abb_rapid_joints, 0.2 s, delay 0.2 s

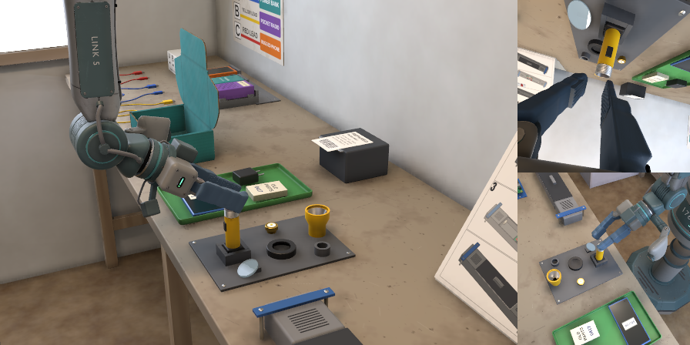R joints 3 44 139 -2 -60 1, 570 -20 123, 84 -1 -55, 2 100 1, 28. Torso joints 247. Camera 209 -918 590, 38 83 -41, 90 -43 -2
MoveAbsJ [3.0,44.2,138.9,-2.3,-60.2,0.7], vmax, fine, tool0;
g_MoveTo 27.7;
Set_torso [246.8];

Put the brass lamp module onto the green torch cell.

MoveAbsJ [1.2,42.7,138.4,0.8,-59.0,0.2], vmax, fine, tool0;
g_MoveTo 33.7;
